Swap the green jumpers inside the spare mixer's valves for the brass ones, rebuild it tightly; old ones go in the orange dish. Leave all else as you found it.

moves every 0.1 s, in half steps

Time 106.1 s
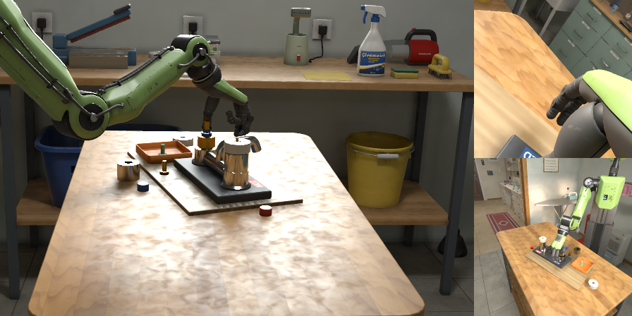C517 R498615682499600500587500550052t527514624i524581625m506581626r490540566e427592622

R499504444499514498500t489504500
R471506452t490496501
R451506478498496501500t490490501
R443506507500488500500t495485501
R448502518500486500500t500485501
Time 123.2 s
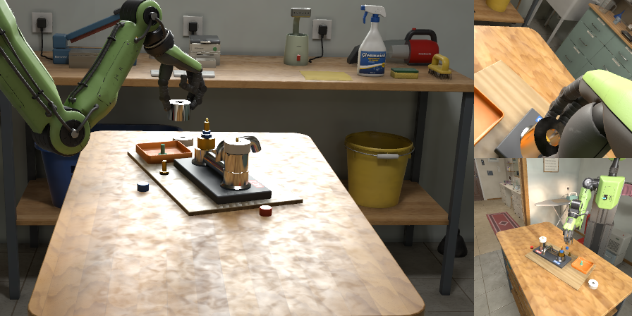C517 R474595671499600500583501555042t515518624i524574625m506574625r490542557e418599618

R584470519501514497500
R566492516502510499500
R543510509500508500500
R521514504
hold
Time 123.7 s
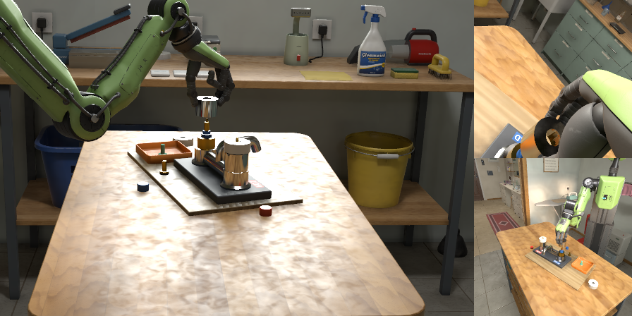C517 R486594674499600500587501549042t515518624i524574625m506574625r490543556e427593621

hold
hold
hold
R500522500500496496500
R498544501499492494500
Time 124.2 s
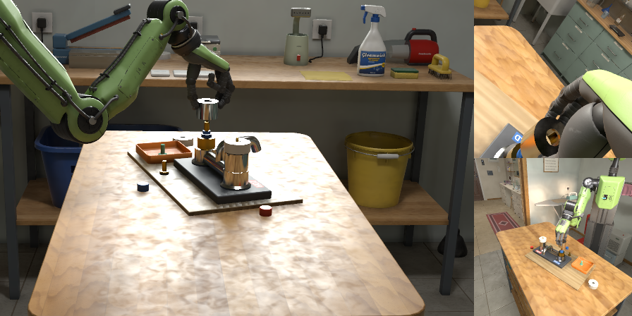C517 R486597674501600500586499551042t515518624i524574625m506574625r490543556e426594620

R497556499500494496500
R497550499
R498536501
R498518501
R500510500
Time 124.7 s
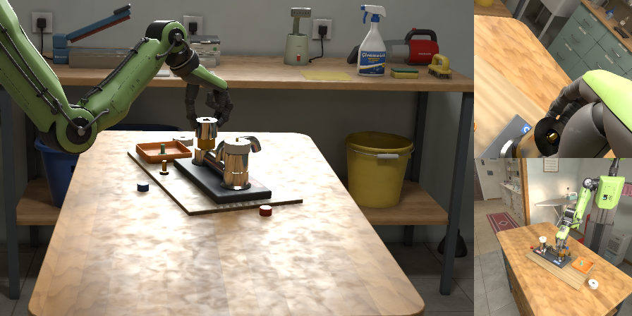C517 R486607674503600500585498553042t515518624i524574625m506574625r490543556e421598616

R500512500
R500510500
hold
hold
hold
R500516500500498500500
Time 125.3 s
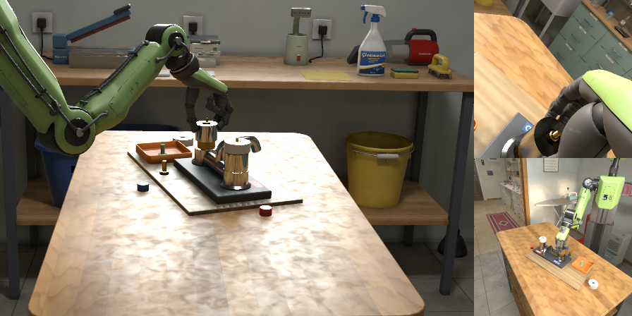C517 R486608674503600500585498553042t515518624i524574625m506574625r490543556e421598616

R500530500t500517497i499492499m501491498
R500526500t500506499i500497499m500497499
Rt500499500i500501500m500501500
Rt500498500i500502500m499502500
R498500501t500497500i500503500m500503500
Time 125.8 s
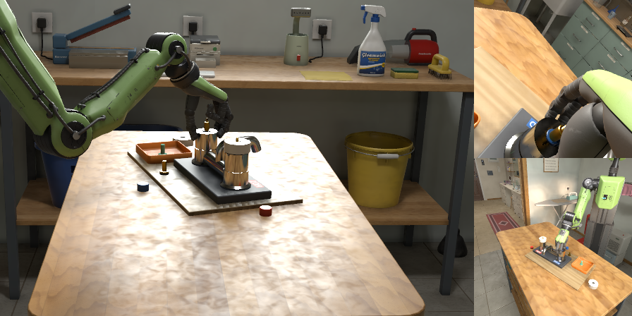C517 R486613674503600500585498553045t515515624i524576625m506575626r490543556e419600615

Rt500496500i500504500m500504500
Rt500496500i500505500m500506500r500498504
Rt500498500r500499505
Rr500499506
Rr500499506
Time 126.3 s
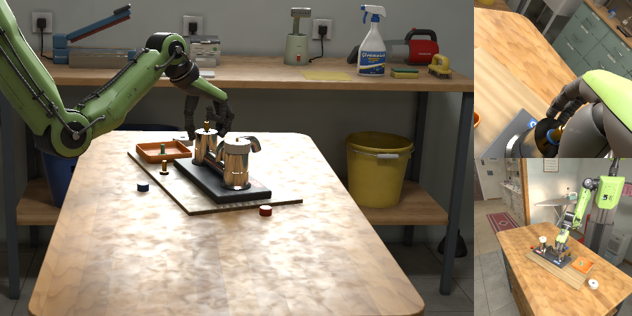C517 R486613674503600500585498553055t515512624i524581625m506582626r490542561e419600615

Rr500499505
hold
hold
R500470500
R500444500t500498500i499503500m500502500
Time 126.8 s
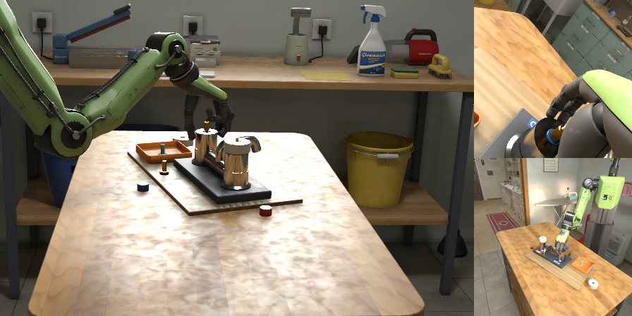C517 R486611674502600500585498553055t515512624i524581625m506582626r490541566e420599615

R501436502500500500500
R498452508
R491478531500490500500i500501500
R483508557500480500500
R478526579498472501500
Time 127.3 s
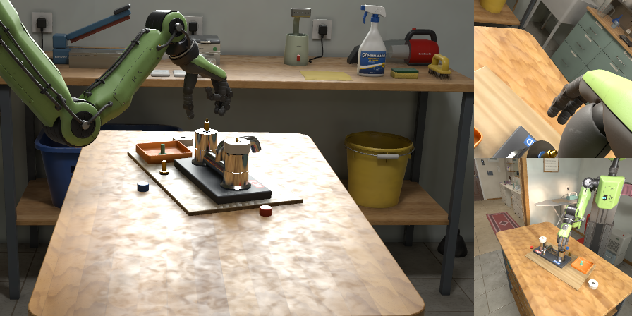C517 R485602680502600500581498559060t515510624i523584625m506584626r490541566e422595622

R475532590498470501500
R474534596501470502500
R474536596501472502500
R474536596501474502500
R474536596502474499500
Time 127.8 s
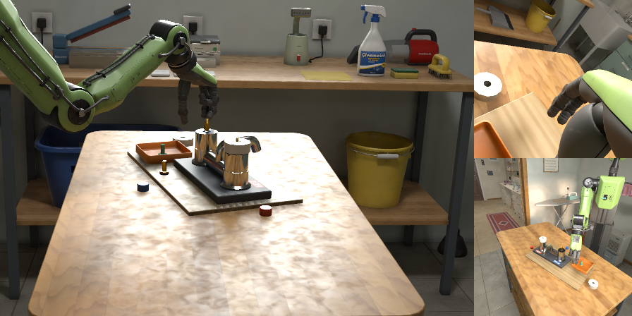C517 R478611704501600499563500578060t515510624i523584625m506584626r490541566e417591636

R474538596502476499500
R471540595501480502500
R472542592501482502500
R474544588500484500500
R481542573500488500500
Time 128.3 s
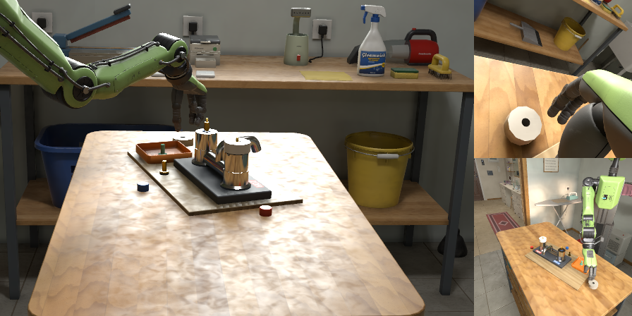C517 R471622728500600499547501588060t515510624i523584625m506584626r490541566e416580649

R486538553
R492524529502498499500
hold
hold
hold
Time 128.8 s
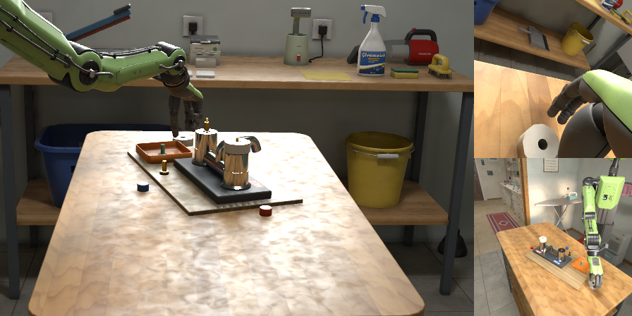C517 R469627735500600500544500590060t515510624i523584625m506584626r490541566e418575653

R499522498500502500500
R502540499t500505500i500496500m500495500
R502534499i500495500
R501512502t500505500i500495500m500495500
R500502500t500504500i500495500m500494500
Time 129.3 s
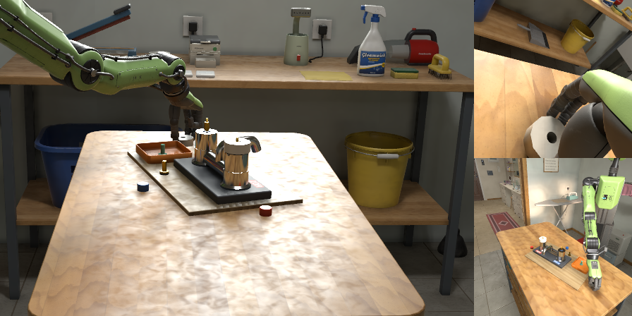C517 R469633735500600500545500589051t515514624i523580625m506579626r490541566e419574653

Rt500504500i500495500m500494500
Rt500499500i500495500m500499499
Ri500498500
Rt501508499i500497499m500495498
Rt502518497i500494499m500491498r500500497
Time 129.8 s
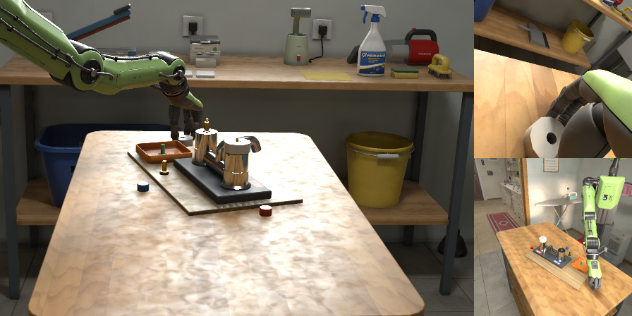C517 R469633735500600500545500589048t515514624i524576625m506576625r490541566e419574653

R499496498t502524496i499491499m500489498
R502478492i499491499r500500497
R506454480500502500500t501522496i499489498m500488497r500500497
R513436457500506500500i499488498
R516430434500510500500r500500497
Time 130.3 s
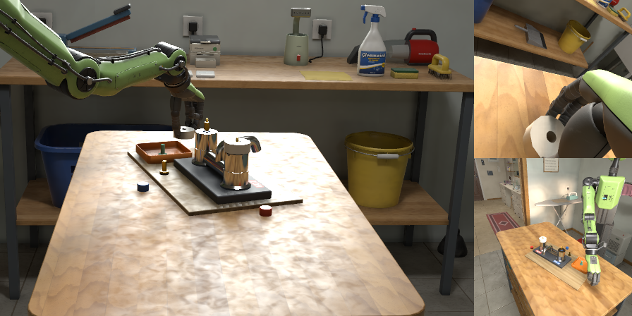C517 R471625730500600500547500588044t515517624i524576625m506575625r490541561e417579650

R519432420500514500500
R522436416498516501500r500501497
R525440414498520501500
R526442412498522501500
R525446407498524501500r500501498
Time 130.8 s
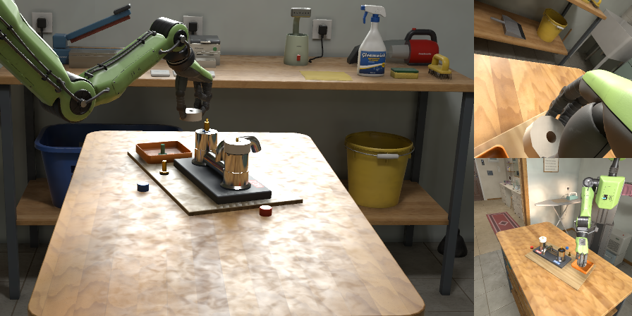C517 R476608709500600500560500580044t515517624i524576625m506575625r490542557e417588640

R527446406500526500500
R529452405500530500500
R529456405498532501500
R528466403498534501500
R527478406498534501500
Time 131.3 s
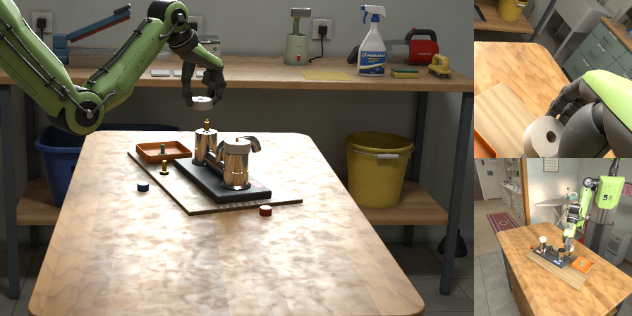C517 R483596685500600500579500562044t515517624i524576625m506575625r490542556e423592628

R522500428498526501500
R514518454500518500500
R507518477
hold
hold
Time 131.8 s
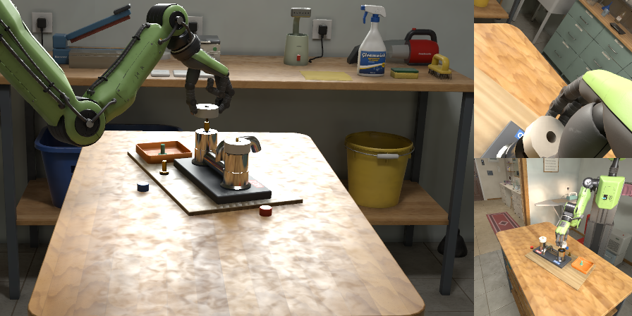C517 R486598674500600500587500550044t515517624i524576625m506575625r490542556e425595619

R500500500498500501500
hold
hold
R502508499501498497500
R502518499501496495500
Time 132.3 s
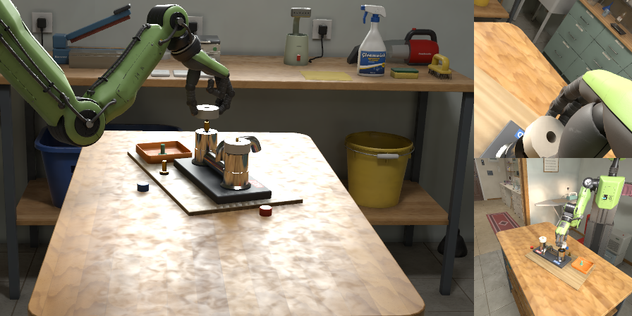C517 R486600674501600500586499550044t515517624i524576625m506575625r490542556e425595619

R501518497
R499512498
R500510500
R500512500
hold
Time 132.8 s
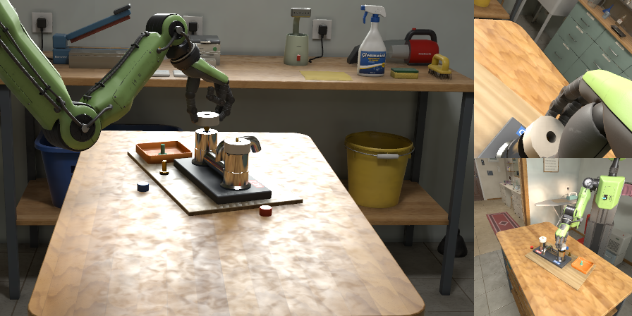C517 R486603673502600500586498551044t515517624i524576625m506575625r490542556e423597617

R500502500
hold
hold
R498512501
R498524501t500516498i499492499m500491498
R500522500t500506499i499497499m500497499
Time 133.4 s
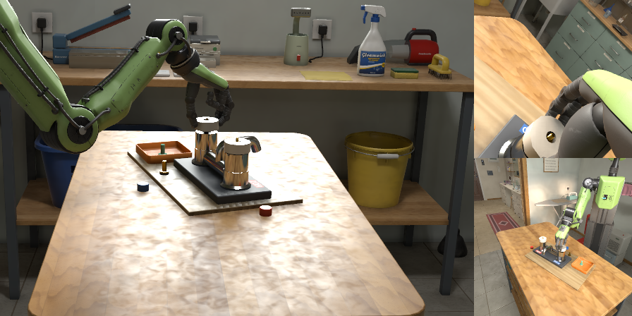C517 R486606673502600500586498551044t515516624i524576625m506575625r490542556e422598616

R500508500t500499500i500501500m500501500
Rt500498500i500502500m500502500
Rt500497500i500503500m500503500
Rt500497500i500504500m500504500
Rt500495500i500507500m500507500r500499504
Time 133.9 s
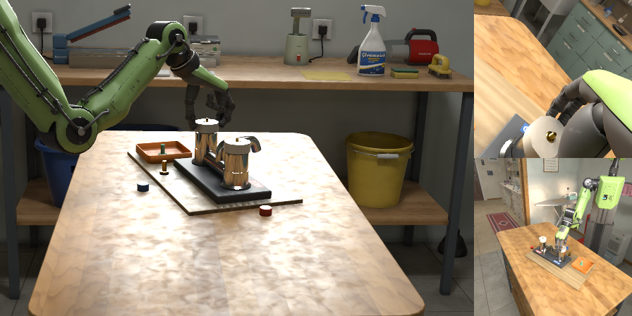C517 R486607673502600500586498551053t515512624i524580625m506580625r490542556e422598616

Ri500505500r500499505
Rt500498500r500500507
Rr500499506
Rr500499505
hold
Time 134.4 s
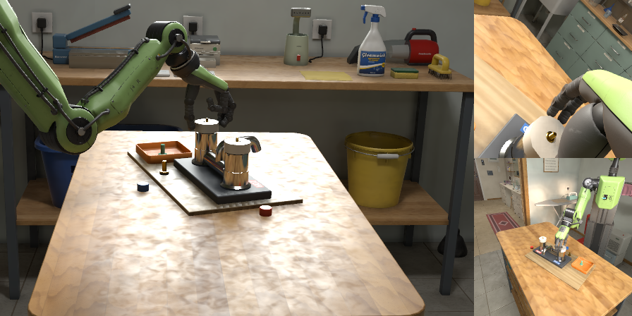C517 R486607673502600500586498551060t515509624i524584625m506584625r490541565e422598616

hold
R500478500
R501458497500502500500
R508460483500508500500
R516480465500516500500
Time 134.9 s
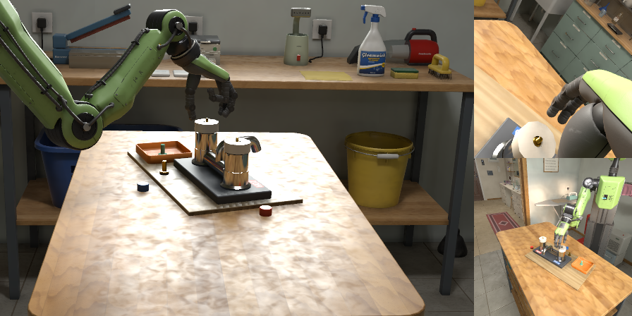C517 R487600671502600500588498548060t515509624i524584625m506584625r490541566e424596617

R526492439498526501500
R534496421499536503500
R538498409501542502500
R539500406501546502500
R540498408501546502500
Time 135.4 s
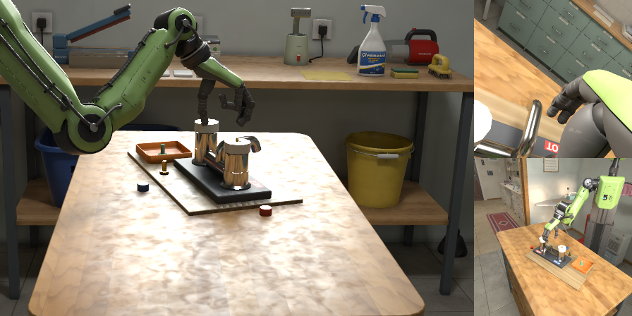C517 R496600650501600500599499514060t515509624i524584625m506584625r490541566e431595603

R539496410500546500500
R534498421498542501500
R527498437498534501500
R515498463500520500500
R505498485
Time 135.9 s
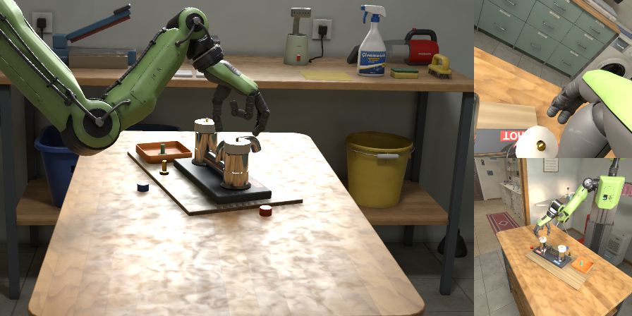C517 R503599635500600500599500486060t515509624i524584625m506584625r490541566e437591592

hold
hold
R500516500
R497534499500498500500
R497538499500496500500
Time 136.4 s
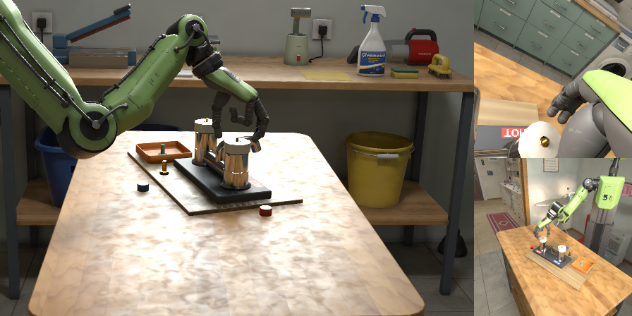C517 R503604635500600500599500487060t515509624i524584625m506584625r490541566e435592591

R498530501t500504500i500496500m500496500
R501518502500498500500t500505500i500495500m500495500
R500510500t500505500i500495500m500495500
Rt500504500i500495500m500495500
Rt500504500i500495500m500495500
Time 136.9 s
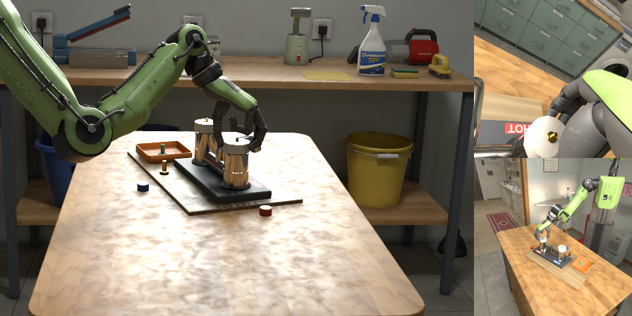C517 R503607635500600500599500488049t515514624i524578625m506578625r490541566e434593589

Rt500504500i500495500m500495500
Rt500501500i499499500m500499500
Rt501509499i499496499m500496499r500500499
R498500501t501517498i499492499m500493498r500500497
Rt502522496i499489498m500490497
Rt501521496r500500497
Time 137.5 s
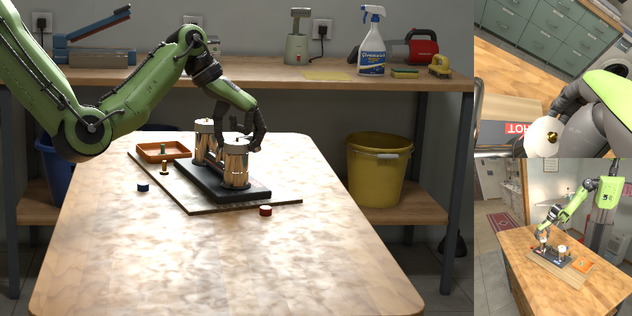C517 R503607635500600500599500488045t515516625i524577625m506576625r490541563e434593589

Rt501522495i499487498m500488497r500500497
R498500501
Rr500500497
hold
Rr500501497
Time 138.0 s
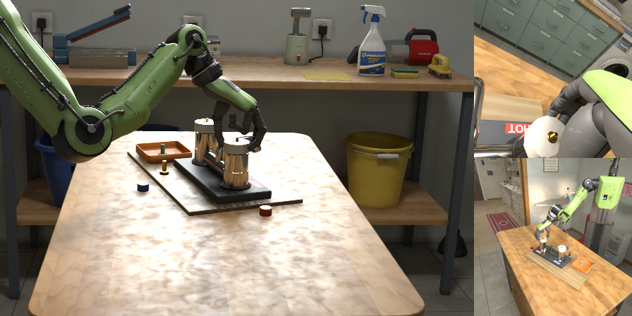C517 R503607635500600500599500488045t515517624i524576625m506576625r490541559e433593589

hold
R498490501
R498476501500502500500t502522496r500501499
R498460501500504500500
R498448501500504500500
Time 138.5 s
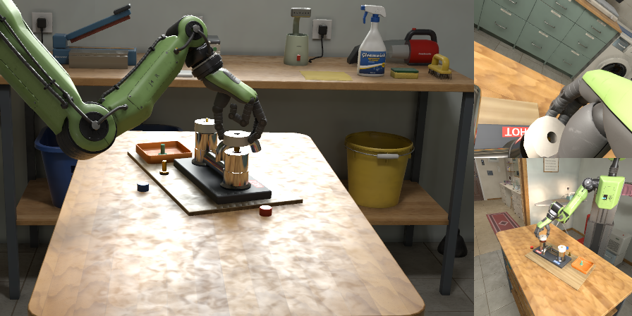C517 R503602635500600500599500486045t515517624i524576625m506576625r490542557e435592590

R504448495500506500500
R513458483500512500500
R526482465500520500500
R539512445500530500500
R548540433500534500500
